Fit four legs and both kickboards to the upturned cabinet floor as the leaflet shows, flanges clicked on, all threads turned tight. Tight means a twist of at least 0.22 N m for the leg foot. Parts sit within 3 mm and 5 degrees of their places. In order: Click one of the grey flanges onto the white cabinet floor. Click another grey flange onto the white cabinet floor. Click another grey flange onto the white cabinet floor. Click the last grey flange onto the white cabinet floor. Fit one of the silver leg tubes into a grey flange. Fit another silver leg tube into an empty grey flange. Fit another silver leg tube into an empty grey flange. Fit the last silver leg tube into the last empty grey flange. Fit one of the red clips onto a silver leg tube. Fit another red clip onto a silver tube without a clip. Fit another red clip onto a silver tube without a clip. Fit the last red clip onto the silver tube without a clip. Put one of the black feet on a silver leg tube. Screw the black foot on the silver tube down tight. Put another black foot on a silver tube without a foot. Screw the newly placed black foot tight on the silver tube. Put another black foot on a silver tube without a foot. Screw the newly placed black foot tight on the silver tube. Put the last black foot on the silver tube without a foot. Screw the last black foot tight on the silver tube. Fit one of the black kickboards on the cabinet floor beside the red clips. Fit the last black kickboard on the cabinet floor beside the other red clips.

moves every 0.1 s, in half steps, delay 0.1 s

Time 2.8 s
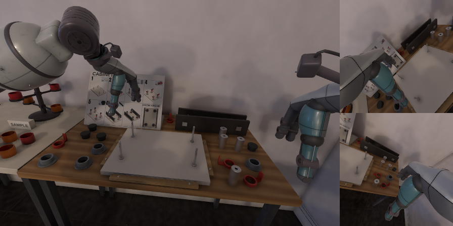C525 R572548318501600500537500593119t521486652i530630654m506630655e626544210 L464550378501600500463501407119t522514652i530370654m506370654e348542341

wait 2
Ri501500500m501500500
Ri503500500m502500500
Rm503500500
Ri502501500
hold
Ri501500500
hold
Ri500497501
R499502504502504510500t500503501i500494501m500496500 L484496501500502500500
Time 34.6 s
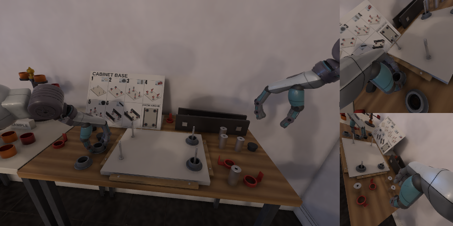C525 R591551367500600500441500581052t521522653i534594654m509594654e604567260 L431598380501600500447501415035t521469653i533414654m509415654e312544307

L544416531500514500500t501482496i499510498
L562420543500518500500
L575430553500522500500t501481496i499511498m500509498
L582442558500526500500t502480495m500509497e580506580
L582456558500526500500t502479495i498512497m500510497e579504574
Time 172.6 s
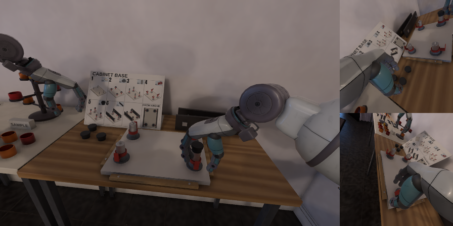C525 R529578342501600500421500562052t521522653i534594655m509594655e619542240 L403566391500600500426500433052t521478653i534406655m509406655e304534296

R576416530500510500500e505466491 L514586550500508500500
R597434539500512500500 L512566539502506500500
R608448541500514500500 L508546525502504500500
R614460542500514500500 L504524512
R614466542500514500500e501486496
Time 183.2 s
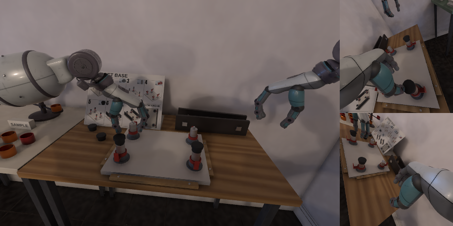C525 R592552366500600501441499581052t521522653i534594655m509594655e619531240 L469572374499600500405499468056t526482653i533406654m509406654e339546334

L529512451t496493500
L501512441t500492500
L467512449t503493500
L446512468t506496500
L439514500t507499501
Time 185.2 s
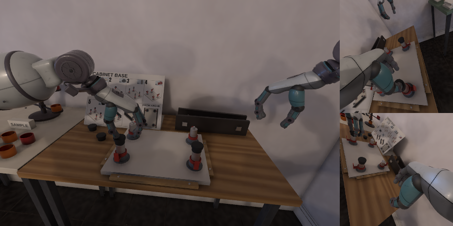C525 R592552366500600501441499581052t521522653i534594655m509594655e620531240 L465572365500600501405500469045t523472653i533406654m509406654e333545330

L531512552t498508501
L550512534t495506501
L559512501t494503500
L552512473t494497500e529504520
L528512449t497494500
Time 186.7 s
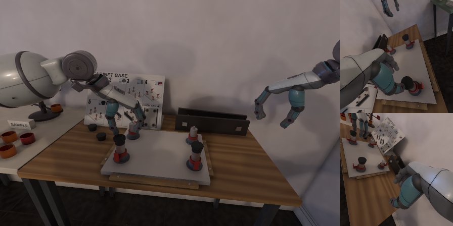C525 R592552366500600501441499581052t521522653i534594655m509594655e619531240 L466573373500600500405500468053t528479653i533406654m509406654e336546332

L552514471t494497500
L528512449t497494500
L500512439t502492500
L469512448t505494500
L446514468t507497500
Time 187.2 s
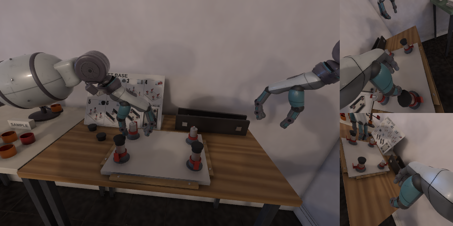C525 R592552367500600501441499581052t521522653i534594655m509594655e620531240 L475573367499600501405499469053t515480653i533406654m509406654e342547336

L439514500
L446514527t507503501e456492465
L472512551t505507502e486496488
L498512561t502509502e511502508
L531512552t498509501
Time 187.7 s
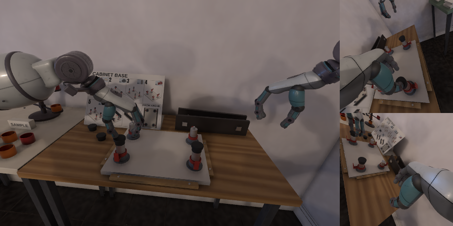C525 R592552366500600501441499581052t521522653i534594655m509594655e620531240 L464573368500600501405500469046t526472653i533406654m509406654e333545329

L550514534t495506500
L559514501t493503500
L552512471t494497500
L528512447t496493500
L500512439t502492500
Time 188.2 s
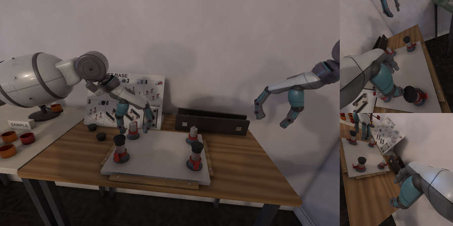C525 R592552367500600501441499581052t521522653i534594655m509594655e619531240 L474573373499600500405499469060t518486653i533406654m509406654e343547337

L469512448t506493500e452494467
L448512466t509496501
L439512498t509500501
L448512527t508506502
L479514544t505510502
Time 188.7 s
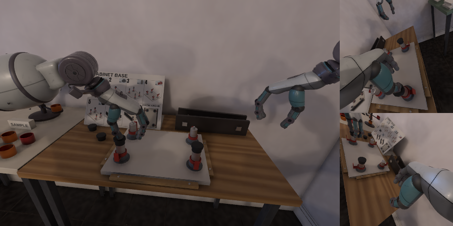C525 R592552366500600501441499581052t521522653i534594655m509594655e620531240 L467573364500600501405500469043t521469652i533406654m509406654e335546331

L508514547t499512502
L516514534t494511501
Lt491507500
Lt490503500
Lt488501500
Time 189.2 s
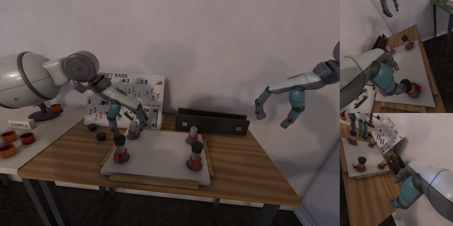C525 R592552366500600501441499581052t521522653i534594655m509594655e620531240 L467573371499600500405499468056t531482654i533406654m509406654e336546332

Lt487500500
L497504507t488499499
L497488507t488498499
L491482497t492498499
L481484481t502498500
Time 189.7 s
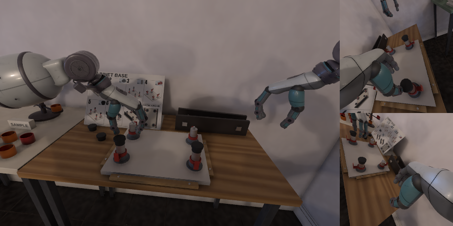C525 R592552367500600501441499581052t521522653i534594655m509594655e620531240 L466573372499600500405500468055t517481653i533406654m509406654e336546332

L470496466t506498500
L468502463500500500500e458486468
L473512472t503499500
L488524488
L497532496
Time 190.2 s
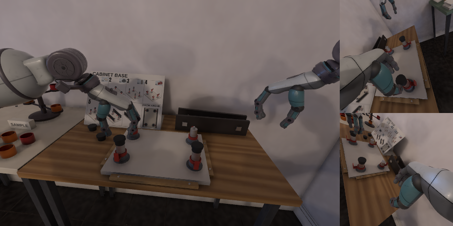C525 R592552367500600501441499581052t521522653i534594655m509594655e619531240 L460571365500600501405501468052t520478653i533406654m509406654e329544326

L500526502
L500518500
hold
hold
hold
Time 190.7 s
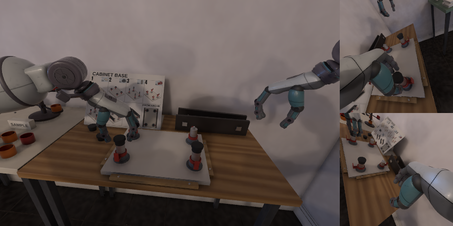C525 R592552367500600501441499581052t521522653i534594655m509594655e620531240 L460577365500600501405500469052t521478653i533406654m509406654e328545325

Lt501497500i500502500m500503500
L500502502t501493500i500503500
Lt500499500i500501500m500501500
Lt500496500i500502500m500502500
Lt500500501i500501500
Lt500496500i500504500m500505500
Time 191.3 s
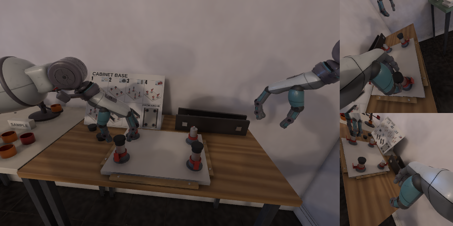C525 R592552367500600501441499581052t521522653i534594655m509594655e620531240 L460577365500600501405500468045t521474653i533409654m509409654e328546325

Lt500494500i500507500m500507500
Lt500491500i500510500m500509500
Lt500499500i500499500m500499500
Lt501488497i499504499m500504498
Lt502475493i499510497m499509496
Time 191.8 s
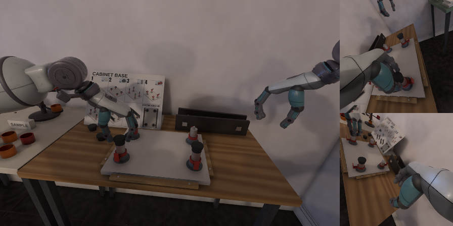C525 R592552367500600501441499581052t521522653i534594655m509594655e620531240 L460577365500600501405500468038t521472654i534412655m509413655e328546325

Lt503468490i498515496m499514495
Li498515496
Lt504468490i498517496m500516495
hold
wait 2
L500500500500522500500
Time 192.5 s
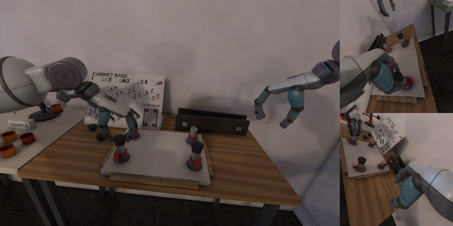C525 R592552367500600501441499581052t521522653i534594655m509594655e620531240 L460577365500600501405500469034t521469653i534414654m509415654e328546325

L500500498500544500500
L500500498500562500500
L502500498500568500500
L502500498498572500500e540510532
L500498498498572502500
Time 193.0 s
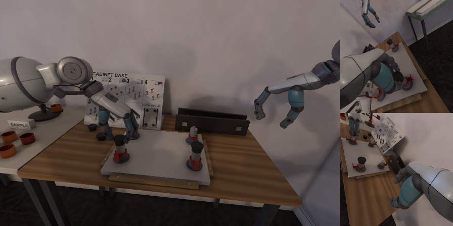C525 R592552367500600501441499581052t521522653i534594655m509594655e620531240 L460577365501600502400501505034t523469653i534413655m509415654e332548328

L500498498498568502500
L499498496498560502500t499469490
L497498496498552502500
L497498496500542502500
L497498496500530502500
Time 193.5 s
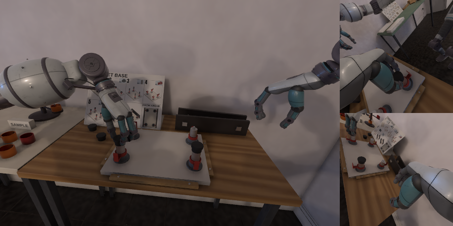C525 R592552367500600501441500581052t521522653i534594655m509594655e620531240 L460577365501600501417500556034t526469653i533413655m508416654e343551336

L497498496500520502500t496468489m500513495
L496498499498516502500
L496498499500514502500
L497498496500514502500t495469490
L497498496500514502500
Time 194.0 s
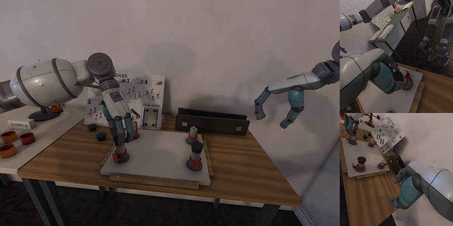C525 R592552367500600501441499581052t521522653i534594655m509594655e620531240 L460577365501600501428500570034t525468653i533413655m508416654e348552339

L496498499500514502500
L496498499500516502500
L498498498500514502500e509492507
L498498498500514500500
L496498499500514500500t495469490
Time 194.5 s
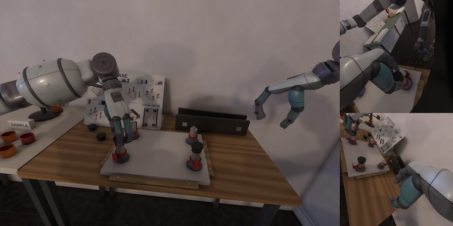C525 R592552367500600501441499581052t521522653i534594655m509594655e620531240 L460577365501600501436500577034t524469653i533413655m508416654e351552341

L496498499500516502500
L496498499500524502500
L500500500500498500500t494469490
hold
hold
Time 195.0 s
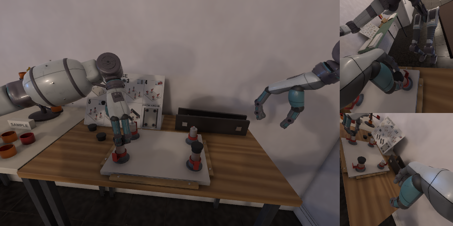C525 R592552367500600501441499581052t521522653i534594655m509594655e620531240 L460577365501600500444500583034t524469653i534413655m508416654e353552342

hold
hold
Lt496475493i499514497m501511496
Lt498490498i499505499m500504499
Lt500501500i499500500m499500500
Li500499500m500499500
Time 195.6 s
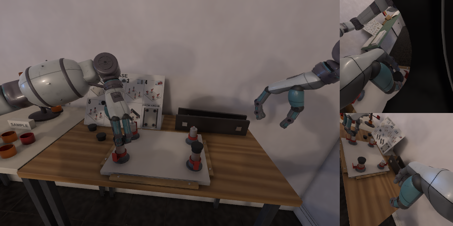C525 R592552367500600501441499581052t521522653i534594655m509594655e620531240 L460577365501600501440500580035t523470653i534413655m508415654e352552341

L500500500i500499500
Lt499500500i500499500m500499500
Lt499502500i500498500m500497500
Lt499505500i500495500m500495500
Li500497500m501495500
Lt499502500i500499500m501498500
Li500502500
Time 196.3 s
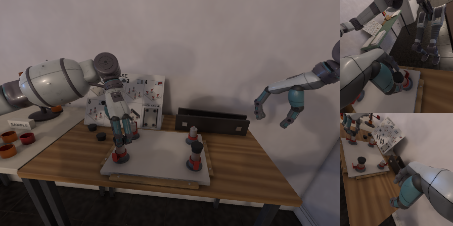C525 R592552367500600501441499581052t521522653i534594655m509594655e620531240 L460577365501600501441500581046t522475653i534407655m508409655e352552341

hold
hold
L500476498500498500500t500502500i500498500m500498500
L499454496500492500500t500503500i500497500m500497500
L498446486500476500500e476472492
L494460475500458500500
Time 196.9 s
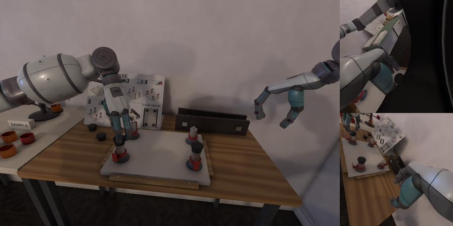C525 R592552367500600501441499581052t521522653i534594655m509594655e619531240 L460572364501600501438500578050t521477653i534407655m509407655e352551342

L493488467500446500500
L492520465500440500500
L493548467498438500500
L493560469500442498500
L496560472500452498500e439500451
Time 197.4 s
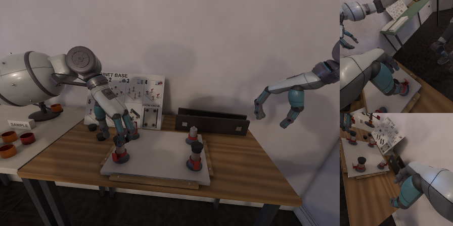C525 R592552367500600501441499581052t521522653i534594655m509594655e619531240 L459574357499600500409499540052t521478653i534406655m509406655e338548333

L497554478500464498500e453498461
L500544488500480498500
L503536495
L510526500
L516516499
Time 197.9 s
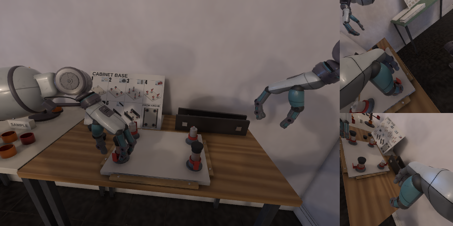C525 R592552367500600501441499581052t521522653i534594655m509594655e620531240 L459585353500600500402500520052t521478653i534406655m509406655e329549325

L518508499
L518502497
L514500498
L512500498
L508500501
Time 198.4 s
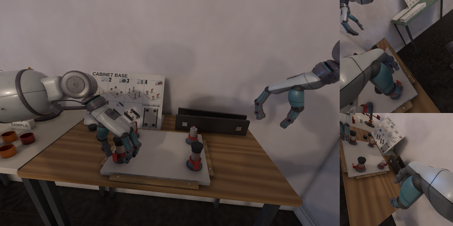C525 R592552367500600501441499581052t521522653i534594655m509594655e620531240 L463587353500600500402500520052t521478653i534406655m509406655e332551327

hold
hold
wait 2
L496500499
L490496500
L490478502
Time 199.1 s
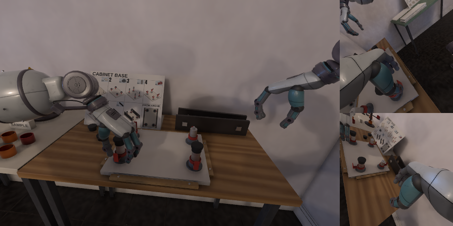C525 R592552367500600501441499581052t521522653i534594655m509594655e620531240 L463587353500600500402500520052t521478653i534406655m509406655e332551328

L496454501
L497426507500498500500e506472509
L488412516500496500500
L467424544500490500500
L446454569500486500500
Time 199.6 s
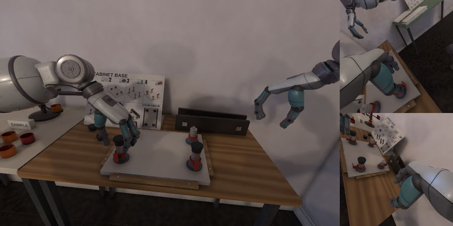C525 R592552367500600501441499581052t521522653i534594655m509594655e619531240 L461573354501600501402501519052t521478653i534406655m509406655e332546328

L431488588498482500500
L428514593498480502500e470490475
L430530592500480502500
L431536590502480502500
L433544588502480500500
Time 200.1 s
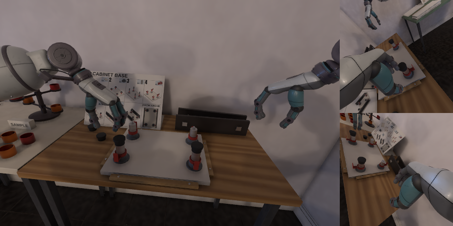C525 R592552367500600501441499581052t521522653i534594655m509594655e619532240 L445570375500600500400500504052t521478653i534406655m509406655e326543323

L435550585500480500500
L440550579500482500500
L446548569502486502500
L460540553502488502500
L473532535502492502500e497500496
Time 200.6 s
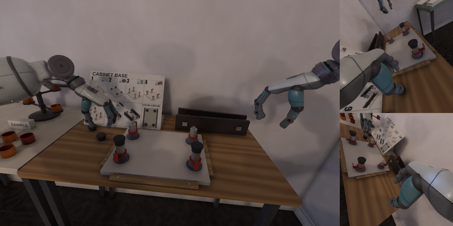C525 R592552367500600501441499581052t521522653i534594655m509594655e620532240 L429582395501600499401500489052t521478653i534406655m509406655e323546320

L486518516
hold
hold
hold
hold
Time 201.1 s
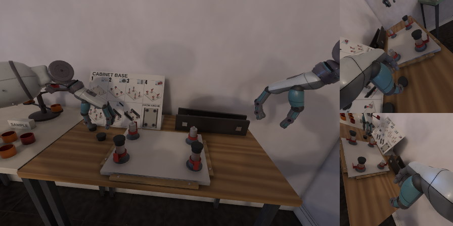C525 R592552367500600501441499581052t521522653i534594655m509594655e619531240 L426586400500600500401500485052t521478653i534406655m509406655e322546319

L500512502
L500526502502500500500
L500538502
L500542502
L500540502
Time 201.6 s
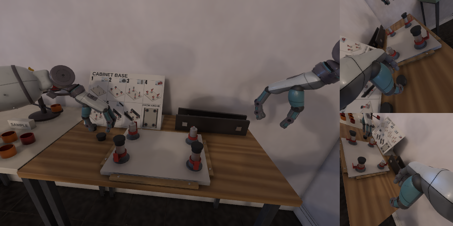C525 R592552367500600501441499581052t521522653i534594655m509594655e619531240 L426592400500600501401500485052t521478653i534406655m509406655e322547319

L500536500t500497500i500503500m500502500
L500528500t500496499
L500520500t500490499i499505499m500505499
Lt500499500i500501500m500501500
hold
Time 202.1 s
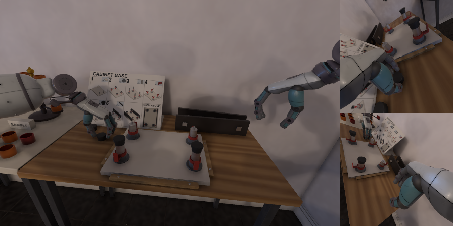C525 R592552367500600501441499581052t521522653i534594655m509594655e619531240 L426599400500600501401500485041t522472653i533410655m509409654e322550318

Lt500504500i500499500
L500500500t500498500i500504500m500504500
Lt500493500i500508500m500507500
Lt500490500i500510500m500510500
Lt500501500i500502500m501503500
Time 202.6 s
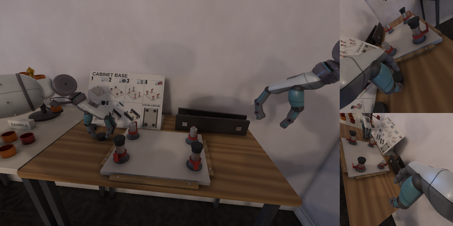C525 R592552367500600501441499581052t521522653i534594655m509594655e620531240 L426599400500600501401500485038t521472653i534413655m509414655e322550318

Lt501489497i499506498m500503498
Lt503476494i498511497m500508496
Li498511497
Lt503477494i498513497m500510497
hold
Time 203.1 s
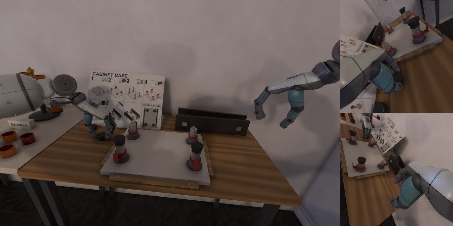C525 R592552367500600501441499581052t521522653i534594655m509594655e619531240 L426599400500600501401500485035t521470653i534414655m509415654e322550318

hold
L500474500
L502446500
L514416500t503476493i498514496e506476511
L532406499t503477495
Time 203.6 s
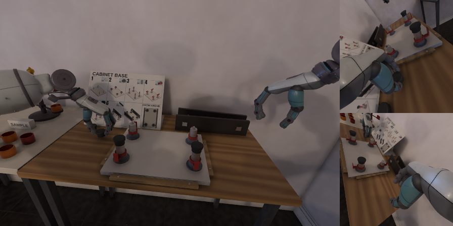C525 R592552367500600501441499581052t521522653i534594655m509594655e619531240 L426593400500600501401500485035t521470653i534414655m509415654e322549319

L564408498t503476494
L593424497t503477495i498513497
L613446498t503475494i498514497e568498560
L621456499t503477494i498513497e577498563
L625466498e581498560
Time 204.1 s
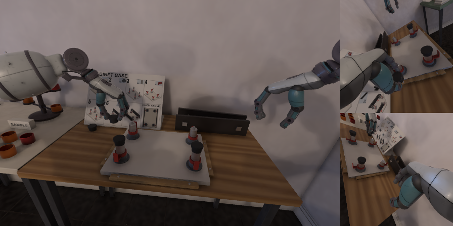C525 R592552367500600501441499581052t521522653i534594655m509594655e619531240 L446573400500600501401500485035t521470653i534414655m509415654e333546329

L625472498e586498559
L625478498t503474493i498515496m499511496e588496555
L627482498t504471491i498517495m499513495e593496552
L629486497502498498500t504468490i498518495m499514495e592496546
L629488497e598494543
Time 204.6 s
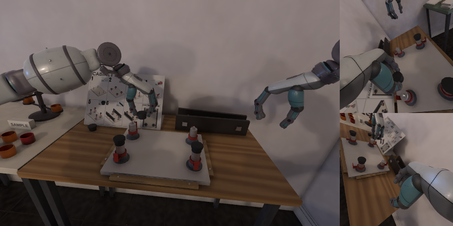C525 R592552367500600501441500581052t521522653i534594655m509594655e619531240 L478567399500600500401500485034t521470653i534414655m508416654e355545344

L627492496e604496540
L629496497e607496535
L629500497e606494530
L627506498e609496525
L619514497e602498518
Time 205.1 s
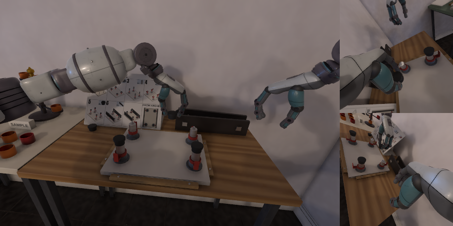C525 R592552367500600501441500581052t521522653i534594655m509594655e619531240 L511566398500600500401500485034t521469653i534414655m508416654e382543354

L607520499e591504512
L579524499e568504507
L551528500
L521520503
hold
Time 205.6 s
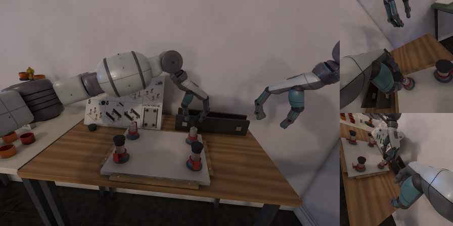C525 R592552367500600501441499581052t521522653i534594655m509594655e620531240 L532571398500600501401500485034t521469653i534414655m508416654e402543357

L498500500t503474493i498515496m500510497
Lt503478494i498514497m500509497
hold
L502502498
L503504493
